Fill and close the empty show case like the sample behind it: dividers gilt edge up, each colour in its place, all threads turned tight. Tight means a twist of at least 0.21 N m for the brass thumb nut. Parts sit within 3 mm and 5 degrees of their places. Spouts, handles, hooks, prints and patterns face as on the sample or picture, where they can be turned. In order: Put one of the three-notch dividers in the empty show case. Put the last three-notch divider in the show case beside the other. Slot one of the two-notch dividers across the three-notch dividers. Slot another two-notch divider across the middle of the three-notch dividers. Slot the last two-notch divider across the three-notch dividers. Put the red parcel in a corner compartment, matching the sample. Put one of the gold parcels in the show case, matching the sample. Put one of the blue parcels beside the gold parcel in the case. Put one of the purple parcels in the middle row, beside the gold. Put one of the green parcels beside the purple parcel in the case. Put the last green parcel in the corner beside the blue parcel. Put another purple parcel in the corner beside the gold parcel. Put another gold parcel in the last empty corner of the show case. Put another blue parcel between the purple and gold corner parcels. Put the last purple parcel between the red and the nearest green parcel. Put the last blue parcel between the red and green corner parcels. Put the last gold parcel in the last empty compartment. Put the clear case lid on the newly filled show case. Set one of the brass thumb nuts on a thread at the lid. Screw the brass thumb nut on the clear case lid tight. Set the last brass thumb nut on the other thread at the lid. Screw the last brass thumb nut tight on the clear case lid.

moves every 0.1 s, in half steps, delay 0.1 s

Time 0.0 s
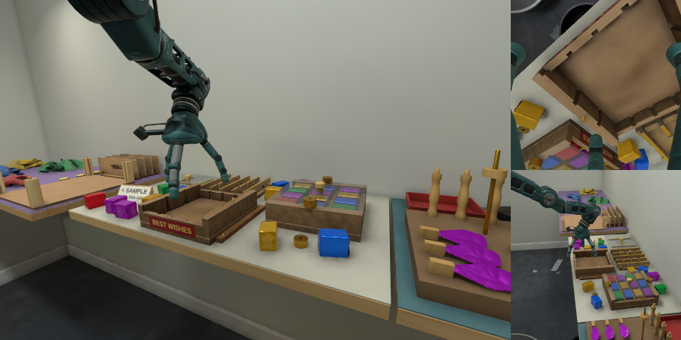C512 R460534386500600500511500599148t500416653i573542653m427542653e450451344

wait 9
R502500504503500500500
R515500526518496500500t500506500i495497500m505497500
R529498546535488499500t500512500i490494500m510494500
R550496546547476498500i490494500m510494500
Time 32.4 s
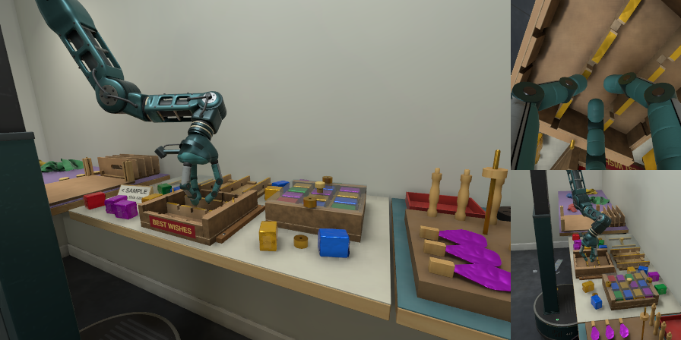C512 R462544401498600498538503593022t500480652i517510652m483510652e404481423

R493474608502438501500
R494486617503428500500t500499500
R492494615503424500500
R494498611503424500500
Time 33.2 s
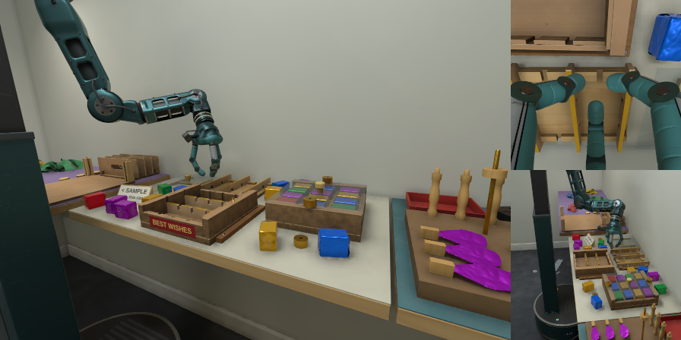C512 R459540453499600498430501572027t500478652i519511652m481511652e389486435

R495510612503438500500
R495516594503454500500
R496520568503470500500
R500514534503486500500
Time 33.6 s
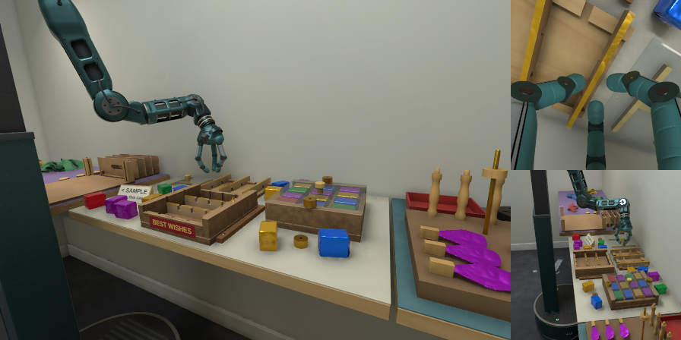C512 R458543470500600499412500548027t500478652i519511652m481511652e389485440

R499506510
R500500500
hold
hold
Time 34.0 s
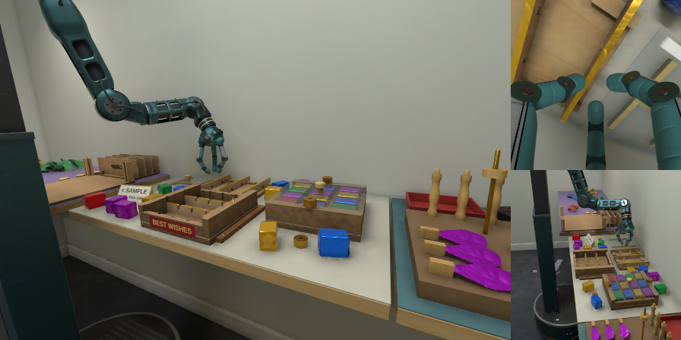C512 R458544471500600500412500547027t500478652i519511652m481511652e389485441

hold
R500522500
R500542500
R500538500
R500526500t500502500i498499500m501499500
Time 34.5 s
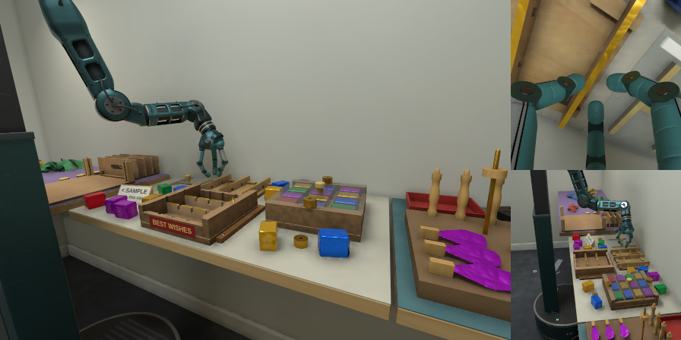C512 R458550471499600500412500547027t500478652i519511652m481511652e390485441

R500522500t500502499i498499499m502499499
R500518500t500507497i491495496m509495496
R500510500t500500501i501500500m500500501
Rt500504499i494497498m505497498
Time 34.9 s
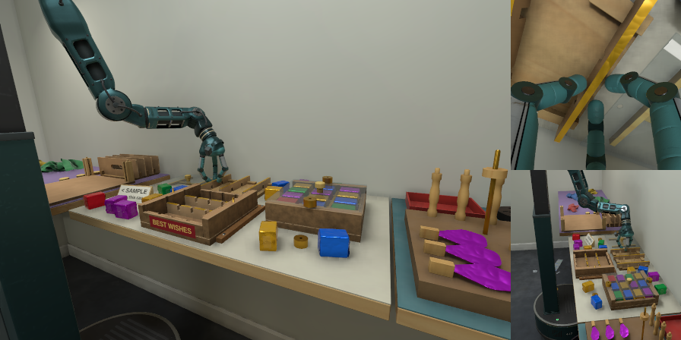C512 R458554471500600500412500547018t500482651i515508650m485509650e390485441

R500500500t500498502i503502503m497502503
Rt500503499i498499500m503498499
Rt500509496i490494495m511494495
Rt500503501i498499501m502499501
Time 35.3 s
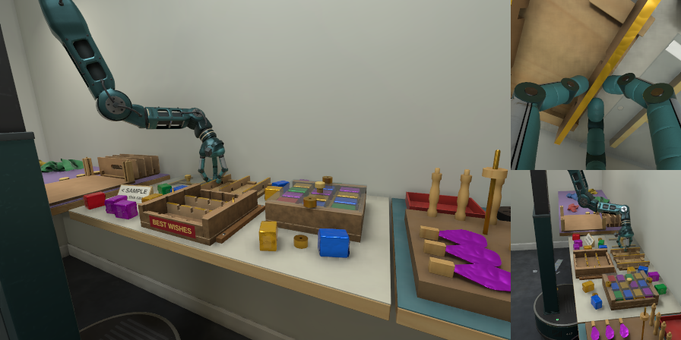C512 R458554471500600500412500547013t500484651i513507651m487507650e390485441

Rt500497502i502501502m501500502
Ri506503503m499500503
Rm503499501
Rm504498500
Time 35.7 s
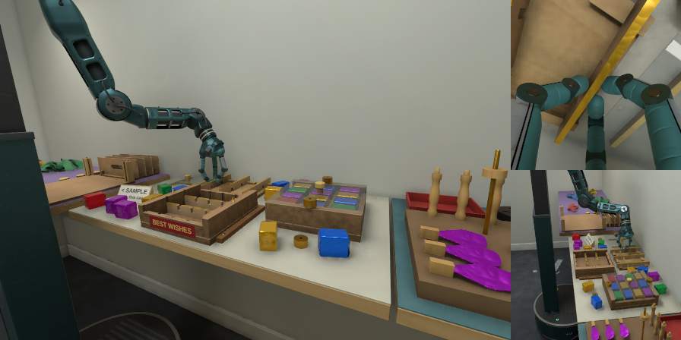C512 R458554471500600500412500547016t500482653i515509652m488507653e390485441

Rm505497500
Rm505497500
Rm505497500
Rt500507497i493496497m507496496
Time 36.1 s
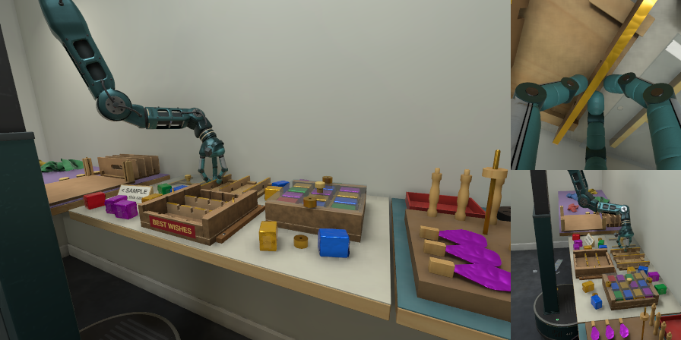C512 R458554471500600500412500547014t500481653i516509653m493504653e390485441

Rt500515493i483490490m516491488
Rt500523488i474485483m524486479
Rt500523487i478488484m524486479
R500498500i482490487
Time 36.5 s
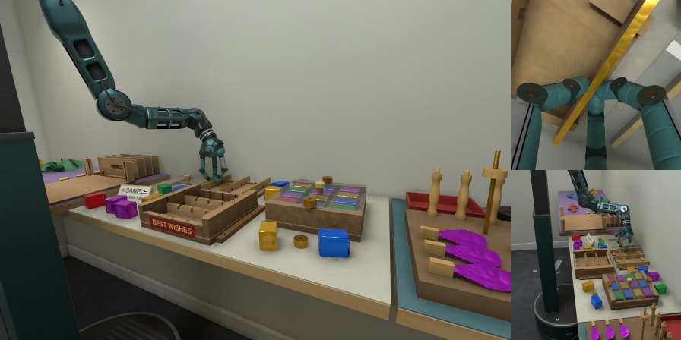C512 R458554471500600500412500547002t500484652i506503648m495503651e390485441

R500486500t500522488
R500470497
R499446489
R497428473
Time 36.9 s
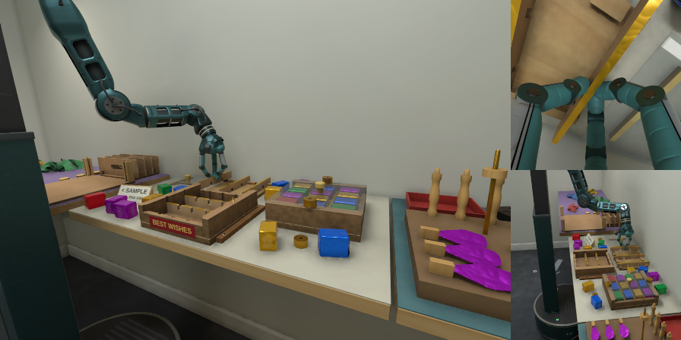C512 R458548470500600500412500547002t500484652i506503648m495503651e389485440

R492430445
R487442420498500499500
R485460402
R484476393498502499500
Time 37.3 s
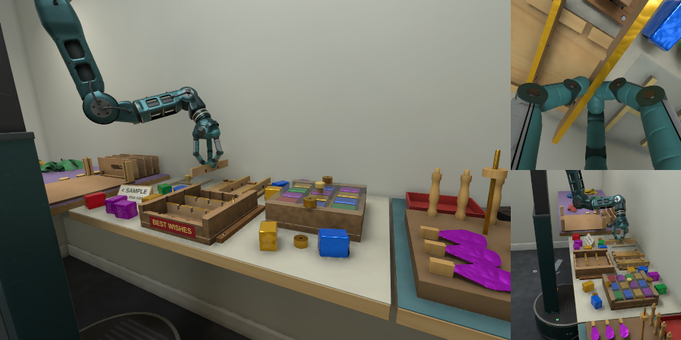C512 R455534451501600500412501547002t500484652i506503648m495503651e382488433

R484490393
R484498393
R484504393498500499500
R485512392
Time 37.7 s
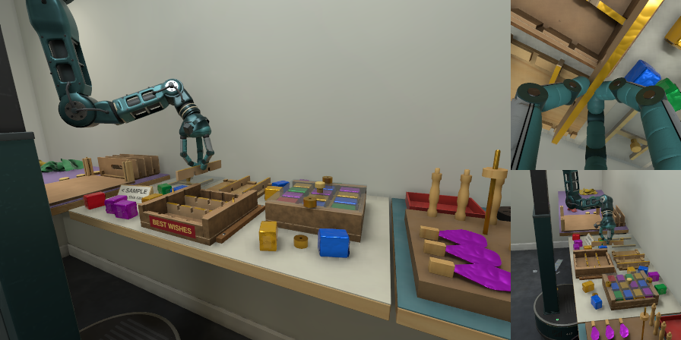C512 R452534431501600500412501547002t500484652i506503648m495503651e372489427

R486524395498502499500
R486534406
R490544433
R495546464
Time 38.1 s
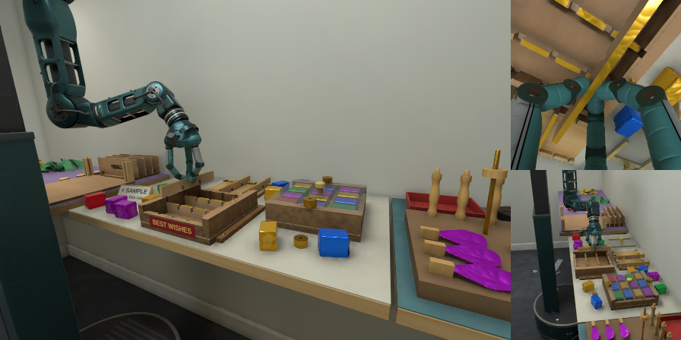C512 R449541411502600500412502548002t500484652i506503648m495503651e367489426

R496530486
R498510496498500499500
hold
hold
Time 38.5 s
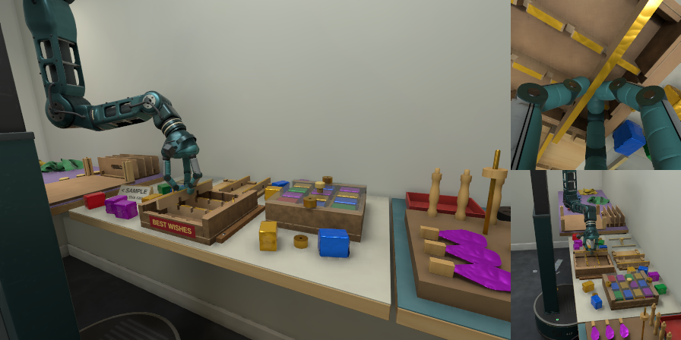C512 R449545409502600499412502548002t500484652i506503648m495503651e367489426

hold
R500504500501498498500
R498508499501496496500
R498510499
R498508499
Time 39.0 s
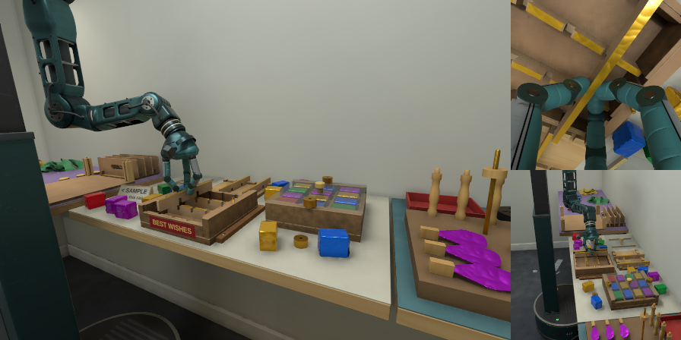C512 R449546409504600500412504547002t500484652i506503648m495503651e365489426

R500506500
R500506500
R500508500m525487479
R500510500
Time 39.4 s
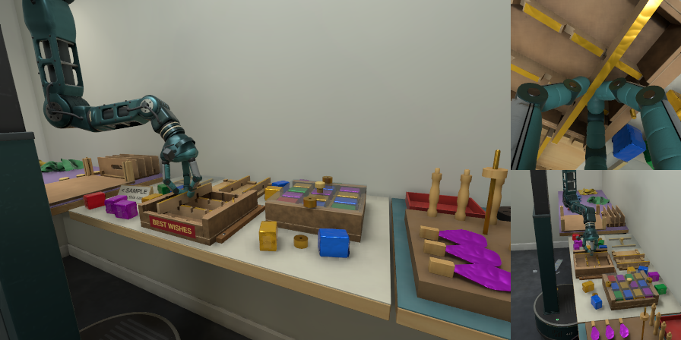C512 R449547409504600500412504547002t500484652i506503648m495503651e365489426

R500512500
R500512500m525487479
R500508500m525487479
R500506500m525487479
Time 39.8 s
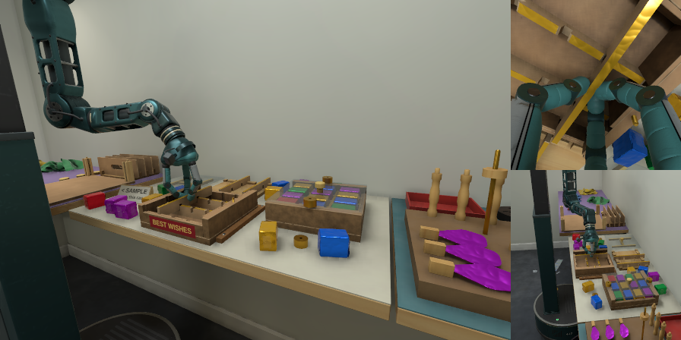C512 R449550409504600500412504547002t500484652i506503648m495503651e366489426

R500506500m525487479
Rm525487479
R500504500m525487479
R500506500m525487479
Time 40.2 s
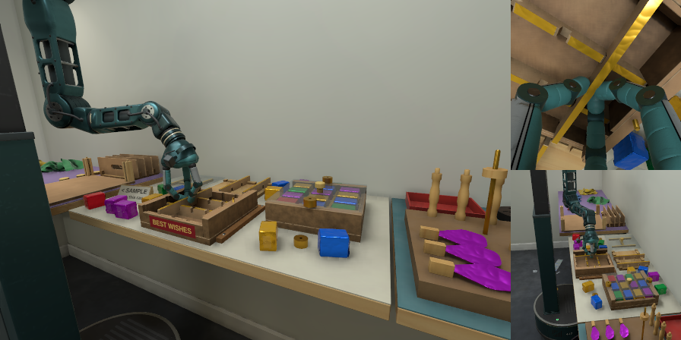C512 R449551409504600500412504547002t500484652i506503648m495503651e366489426

Rm525487479
Rm525487479
Rm525487479
Rm525487479
Rm525487479
R500504500m525487479
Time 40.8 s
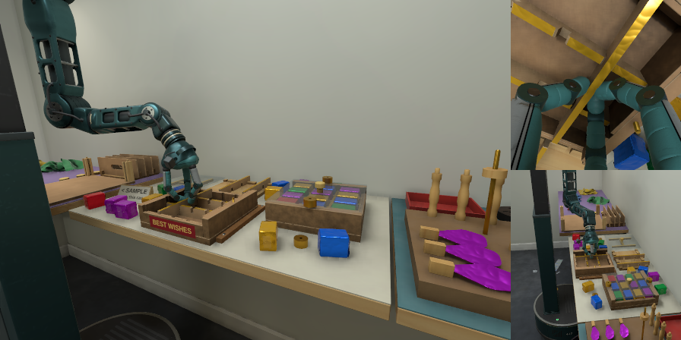C512 R449552409504600500412504547002t500484652i506503648m495503651e366489426

R500508500t500519491i485491490m522489483
R500508500t500508497i494496496m510495494
Rt500499500i501500500m499500500
hold
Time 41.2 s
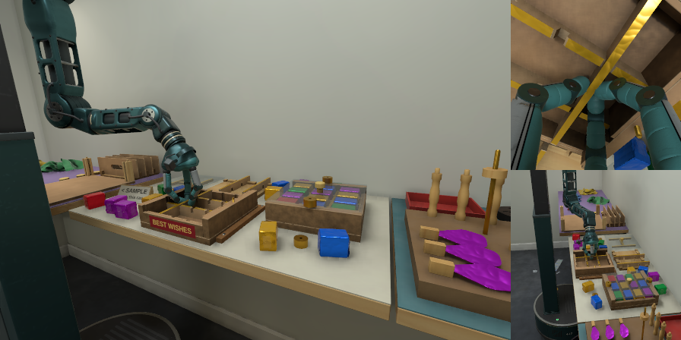C512 R449553409504600500412504547004t500483653i507504648m495503652e366489426

Rt500499500i501501500m499501500
Rt500499499i502501499m499501499
Rt500498499i502501500m498501499
Rt500498499i501500500m498501499
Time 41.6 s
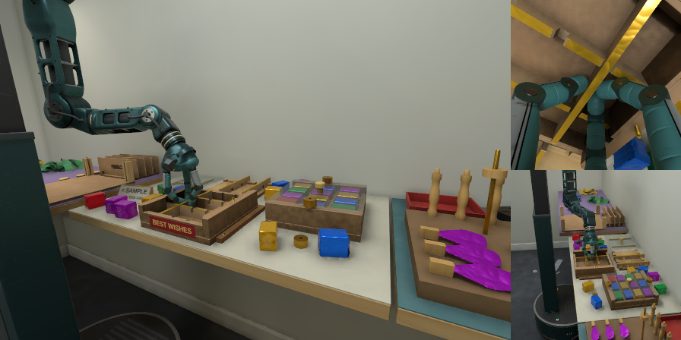C512 R449553409504600500412504547009t500481652i509505648m492504652e366489426

hold
Rt500501500
R500498500t500503500
R500488500
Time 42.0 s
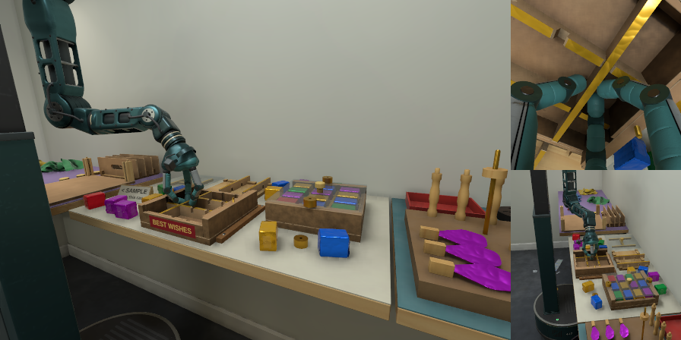C512 R449553409504600499412504547010t500481652i509505648m491505651e366489426

R500476503
R510468519
R524466542502500501500t500499501i502501502m496502501
R539472568500500503500t500496501i507504503m491505501
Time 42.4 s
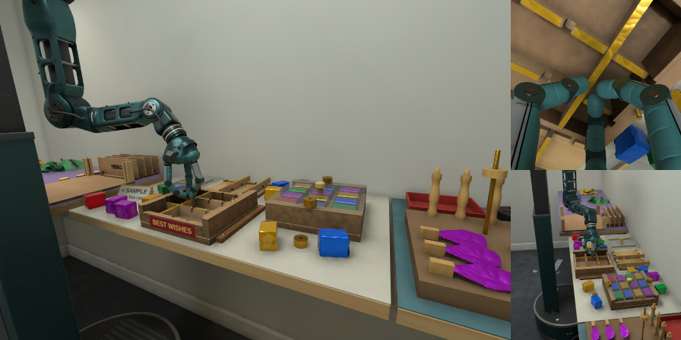C512 R451547413504600500412504547010t500482652i509505648m491505651e368489426

R548484585500500503500i508505503m491505501
R553492591500500503500t500497500i507504503
R553496591i505503502
R552498593502500501500m498501500
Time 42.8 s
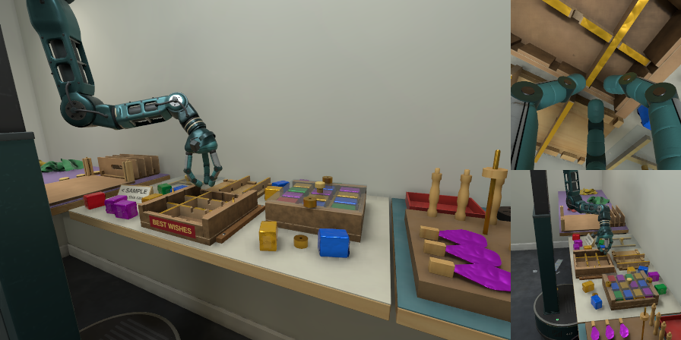C512 R462544432502600499412502547025t500478652i517510652m482510652e380488428

R552498593503500503500
R552498593
R550500589500500503500
R542500576
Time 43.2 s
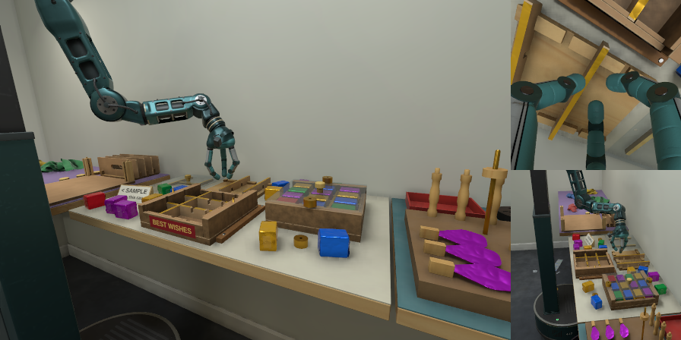C512 R475544455500600500412500547027t500478652i519511652m481511652e396484437

R534498559
R519500533
R506500511
hold
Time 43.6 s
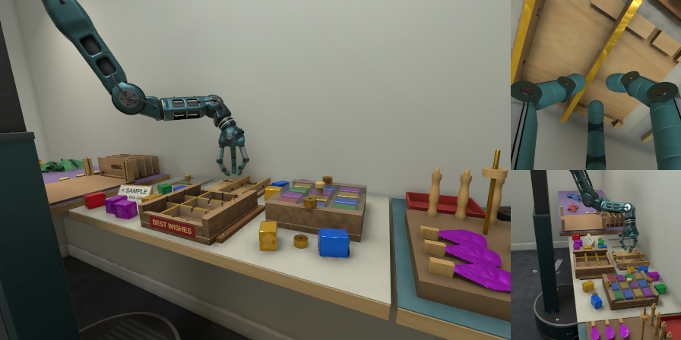C512 R478544461500600500412500547027t500478652i519511652m481511652e403480441

R498498499
R500500500
R500518500
R500538500
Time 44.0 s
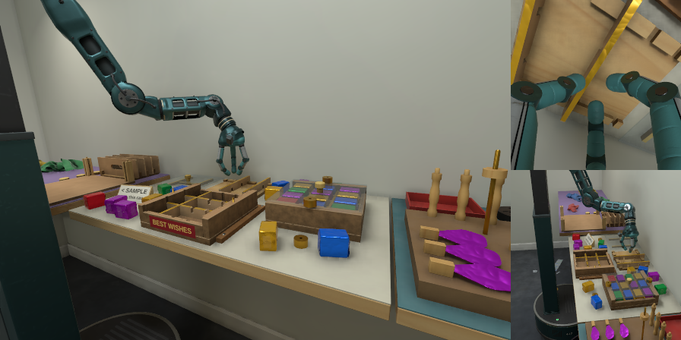C512 R478547461500600500412500547027t500478652i519511652m481511652e403480441

R500538500
R500528500t500502500i499499500m501499500
R500522500i498499499
R500520500t500506498i492496497m507496497
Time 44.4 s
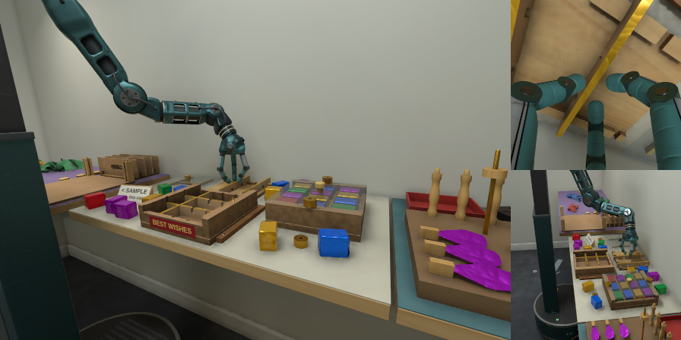C512 R478553461500600500412500547025t500480652i518510652m482511652e404480442

R500512500t500503500i497498500m502499500
Rt500504501i497499501m503498501
Rt500503501i499499502
Rt500504501i497498501m503498501
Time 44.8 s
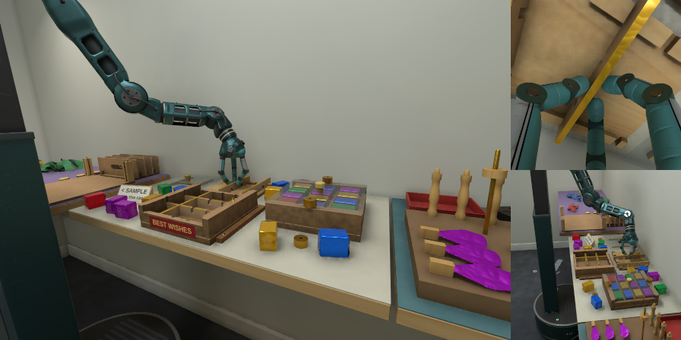C512 R478554461500600500412500547017t500484653i514508652m485509653e404480442

Rt500506500i496497500m505497500
Rt500501500i499499500m505497500
Rt500500499m505497499
Ri500500499m506496499
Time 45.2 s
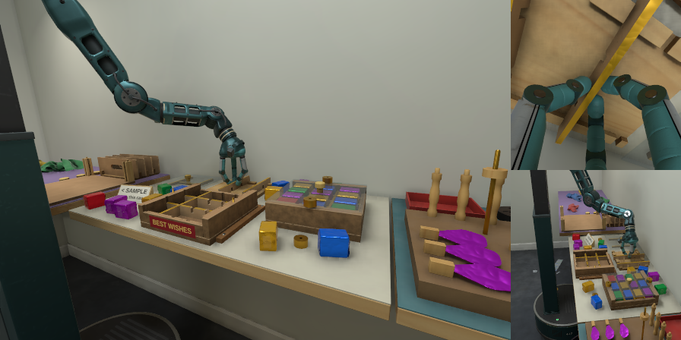C512 R478554461500600500412500547012t500485654i513507653m488507653e404480442

Rm506496499
Rm506497499
Rt500505498i497498498m505497497
Rt500514493i486492492m514492490
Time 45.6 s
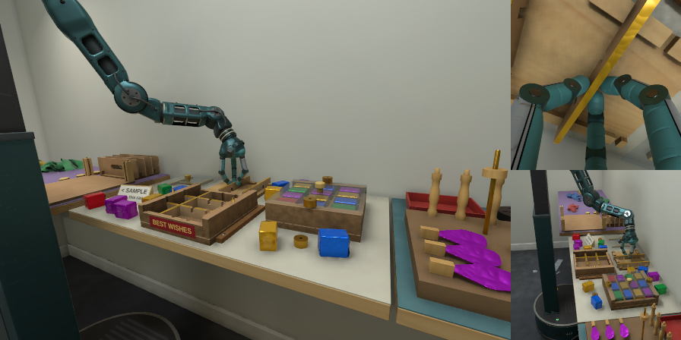C512 R478554461500600500412500547010t500483653i512507652m492505653e404480442

Rt500522489i477487485m523487482
Rt500525486i476486483m526485479
R502488501i481489486
R500472500i479488484m523486481
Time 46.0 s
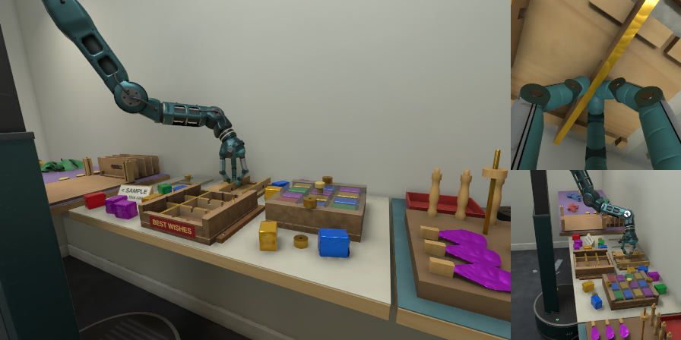C512 R478553461500600500412500547002t500485653i506503649m494503651e404480442

R494450482t500524486m524486480
R487434460
R477442432
R470460410500500500500
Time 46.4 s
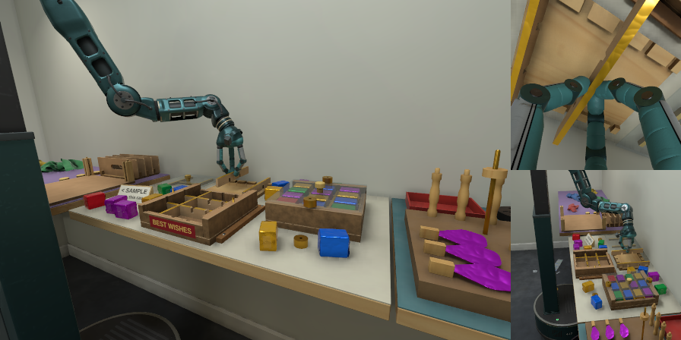C512 R476541453500600500412500547002t500485653i506503649m494503651e398483437

R464478395
R465490390498500499500
R465498390498502499500
R464502392498502499500
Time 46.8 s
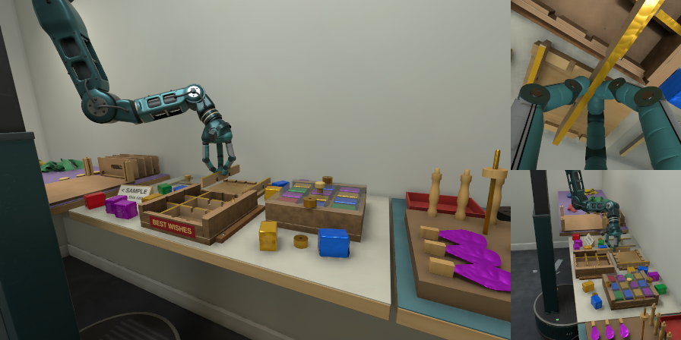C512 R468538429501600500412501547002t500485653i506503649m494503651e387487428

R464508392
R467514395
R473524413
R480532440
